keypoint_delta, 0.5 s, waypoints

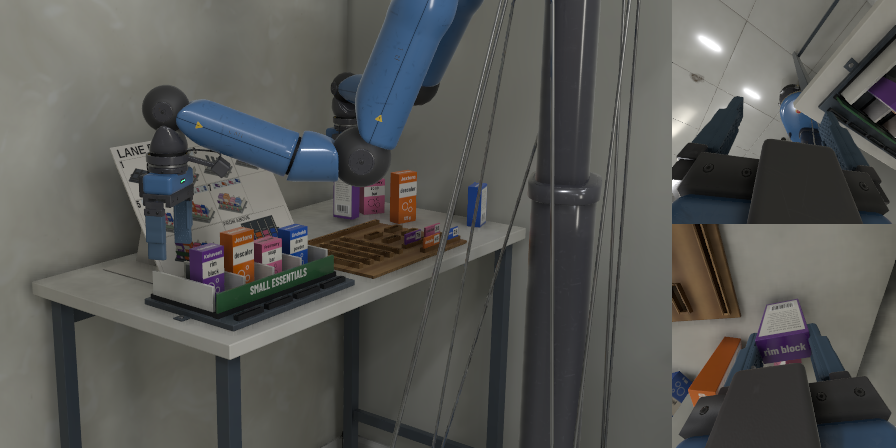R 29 539 2549, 0 100 0, -85 0 53, 55. L -270 465 1664, 0 100 0, 26 0 97, 94. Base. Camera 640, 0 25 97, 100 0 0

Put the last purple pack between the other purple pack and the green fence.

R495450442479502497506499503 L500500500 B500500500
